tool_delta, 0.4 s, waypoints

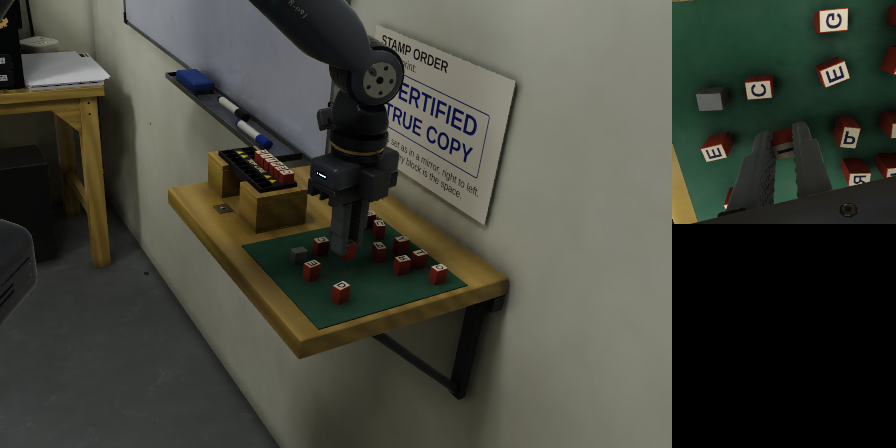R 54 435 780, 0 100 0, 72 0 69, 16. Base. Camera 1304, 4 47 88, 100 -9 0

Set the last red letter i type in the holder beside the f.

R552509442500500506484 B500500500
